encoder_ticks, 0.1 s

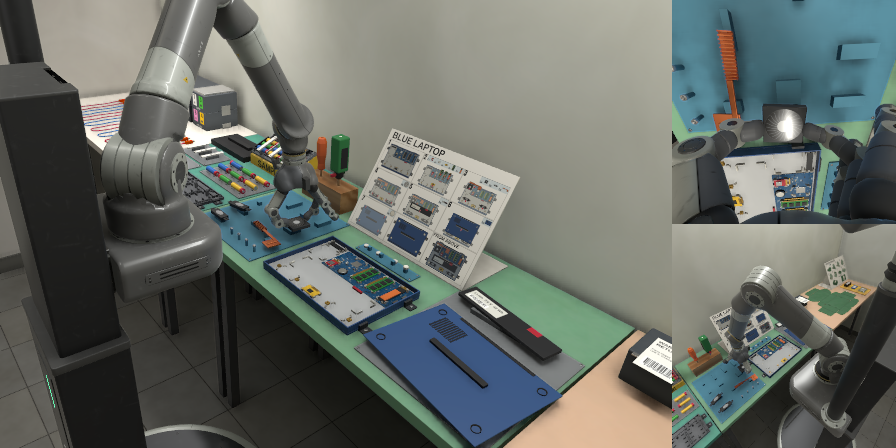R joints -44 39 -23 116 20 32 -4, 511 195 49, 5 -1 -100, 100 -6 5, 46, tips 0 -36 159, 30 119 162, 0 33 162, -30 105 172. Torso joints 785. Base. Camera -224 -868 737, 56 68 -47, 79 -61 5
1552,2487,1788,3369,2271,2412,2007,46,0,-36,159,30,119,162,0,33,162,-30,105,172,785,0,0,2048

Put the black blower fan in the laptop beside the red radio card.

1638,2469,1805,3387,2248,2421,1918,31,0,-31,157,30,119,162,0,24,159,-30,110,168,785,0,0,2048
